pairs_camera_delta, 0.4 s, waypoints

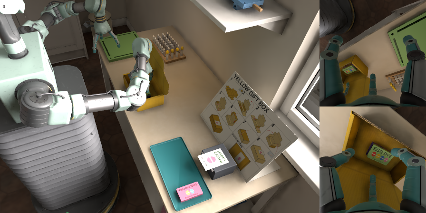R -87 -124 1349, -2 67 75, -36 -70 62, 95, tips 0 -55 146, 48 28 147, -48 28 147. L -320 -362 1457, -1 69 73, -39 -67 63, 142, tips 0 82 147, 71 -41 147, -71 -41 147. Base. Camera 1036, 2 -67 -74

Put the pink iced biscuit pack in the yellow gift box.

R: position x=+47 y=+116 z=-122 rotation rx=-0.5 ry=+15.8 rz=+17.7 grip=+1 thumb thumb_x=+0 thumb_y=+0 thumb_z=+0 index index_x=+0 index_y=+1 index_z=+0 middle middle_x=+0 middle_y=+0 middle_z=+0 | L: position x=+1 y=+0 z=-1 rotation rx=+0.1 ry=-0.1 rz=+0.1 grip=-1 thumb thumb_x=+0 thumb_y=+1 thumb_z=+0 index index_x=-1 index_y=+0 index_z=+0 middle middle_x=+0 middle_y=+0 middle_z=+0 | base forward=+0 left=+0 turn_left=+0.0
